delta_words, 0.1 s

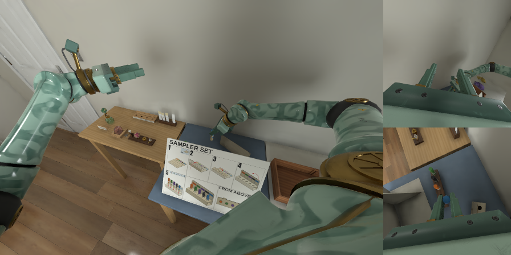R 114 506 473, -44 86 24, 49 0 87, 15. L -175 162 426, 85 -3 53, 53 -5 -85, 50. Base. Head -28 45. Camera 698, 0 71 71, 100 0 0

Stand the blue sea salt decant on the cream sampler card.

R right 44 away 29 cw 6 close 7 L right 0 B500500500 E500500
